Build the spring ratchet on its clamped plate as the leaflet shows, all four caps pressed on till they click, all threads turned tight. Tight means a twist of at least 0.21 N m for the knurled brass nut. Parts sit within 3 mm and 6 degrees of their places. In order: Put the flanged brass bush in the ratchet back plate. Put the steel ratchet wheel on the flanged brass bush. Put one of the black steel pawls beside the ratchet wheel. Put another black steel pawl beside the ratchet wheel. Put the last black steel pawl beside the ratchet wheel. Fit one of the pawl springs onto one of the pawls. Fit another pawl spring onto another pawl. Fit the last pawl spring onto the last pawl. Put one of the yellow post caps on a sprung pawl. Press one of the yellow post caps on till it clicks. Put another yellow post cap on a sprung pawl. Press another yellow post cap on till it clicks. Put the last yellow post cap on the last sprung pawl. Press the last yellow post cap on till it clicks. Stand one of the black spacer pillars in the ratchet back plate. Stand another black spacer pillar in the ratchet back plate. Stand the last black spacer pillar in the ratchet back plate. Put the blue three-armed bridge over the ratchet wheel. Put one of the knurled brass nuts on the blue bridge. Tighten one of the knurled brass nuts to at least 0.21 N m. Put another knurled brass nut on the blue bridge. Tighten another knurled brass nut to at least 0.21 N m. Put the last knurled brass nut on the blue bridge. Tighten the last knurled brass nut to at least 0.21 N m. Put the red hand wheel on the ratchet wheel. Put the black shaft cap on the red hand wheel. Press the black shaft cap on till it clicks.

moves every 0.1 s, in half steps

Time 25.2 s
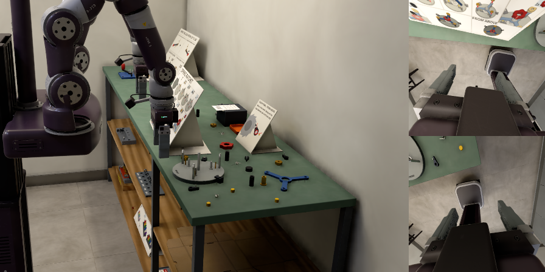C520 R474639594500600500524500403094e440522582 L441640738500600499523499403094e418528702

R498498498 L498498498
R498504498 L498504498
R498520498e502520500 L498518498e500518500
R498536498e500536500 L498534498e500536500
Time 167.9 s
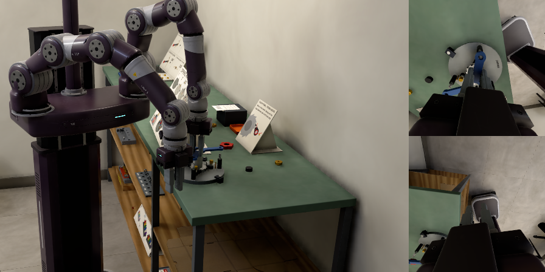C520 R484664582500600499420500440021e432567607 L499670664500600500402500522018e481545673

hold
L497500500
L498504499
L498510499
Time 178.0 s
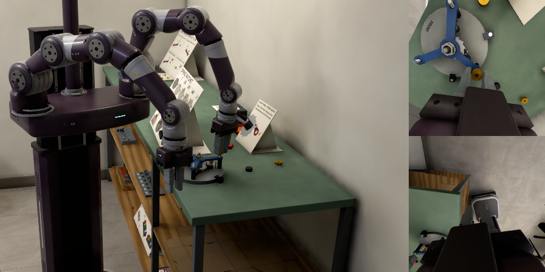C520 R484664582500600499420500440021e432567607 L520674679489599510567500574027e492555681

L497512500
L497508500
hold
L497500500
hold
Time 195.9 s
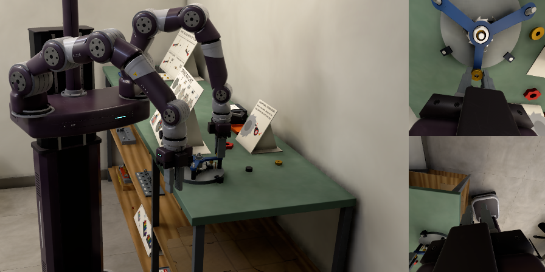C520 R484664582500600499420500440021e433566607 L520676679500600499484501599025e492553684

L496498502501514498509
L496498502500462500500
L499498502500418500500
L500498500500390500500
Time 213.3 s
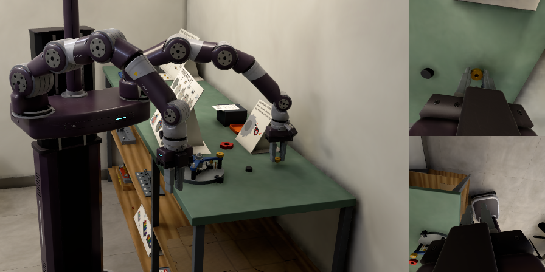C520 R484664582500600499420500440021e432566606 L574686697501600500597499523027e519586696

L416462438
L403468426500502500500
L400470424499502502500
L401470425499502502500
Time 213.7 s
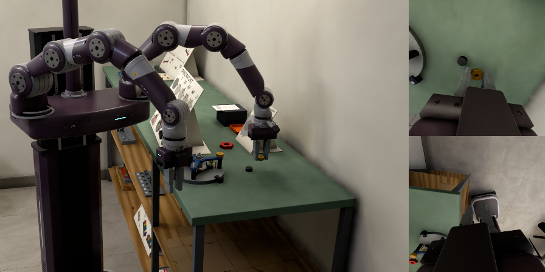C520 R484664582500600499420500440021e432566606 L555680682502600500598498521027e510570688

L401470425499502502500
L401470425499504502500
L400472424
L400472424
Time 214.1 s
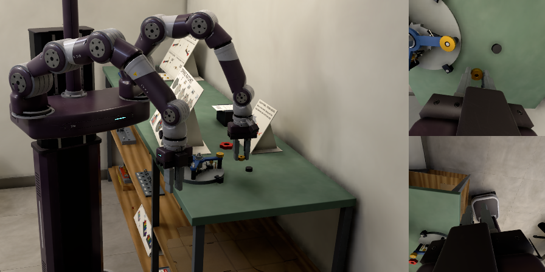C520 R484664582500600499420500440021e433566607 L536674667502600500598498519027e499558678

L401470422499502502500
L402470423
L401472425498502503500
L403472426498502503500
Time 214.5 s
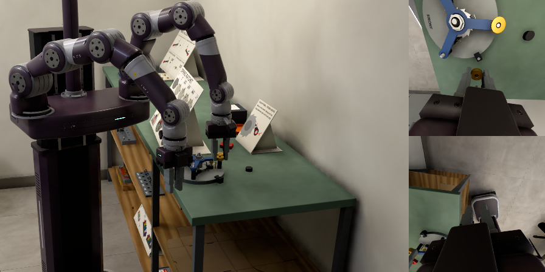C520 R484664582500600499420500440021e433566607 L516668651502600500598498518027e487550669

L406472428
L420476440500502503500
L439482454
L466490476
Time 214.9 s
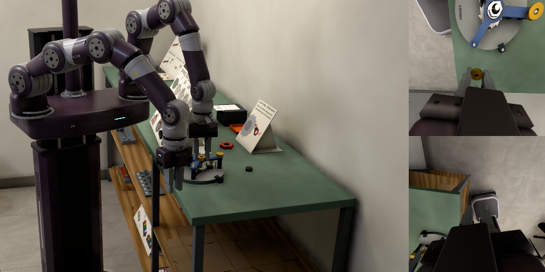C520 R484664582500600499420500440021e433566607 L502664640501600501599499517027e477546663

hold
hold
L498498499
B500500501
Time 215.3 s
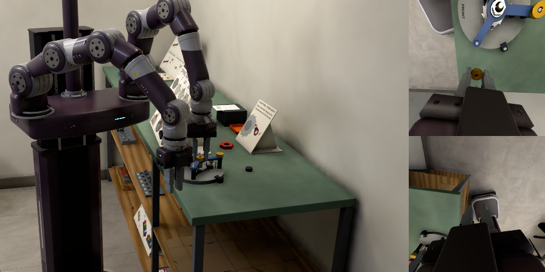C520 R484664582500600499420500440021e433566607 L502664639500600500599500517027e476545663

B498496511
B495490528
B492483545
L493496502498500499500 B491479556
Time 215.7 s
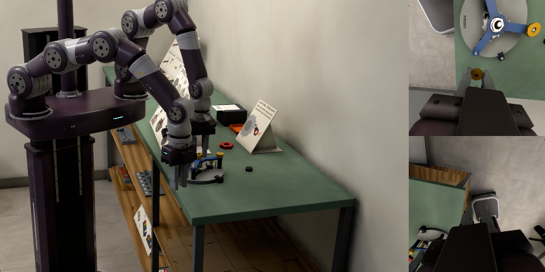C520 R487664588500600499424500435021e433566609 L501664646500600500597500524027e473545668

Re501502498 L493496502e496506505 B491478559
B492481552
B494486538
B497493519
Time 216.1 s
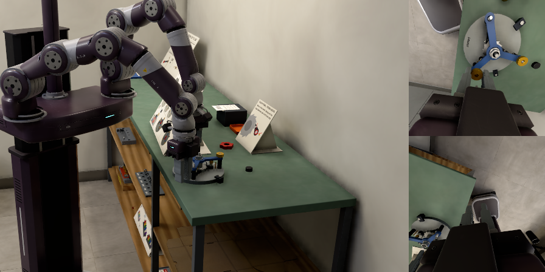C520 R490664600501600499435500424021e435566612 L495664660501600500592499539027e464546677

B499499514
B501502525
B502503544
B502503556
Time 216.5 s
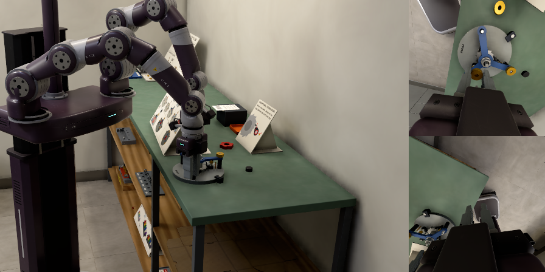C520 R496664608501600499441500420021e440566616 L496664668500600500589500545027e464546683

B501503560
B501503556
B501502544
B501501525
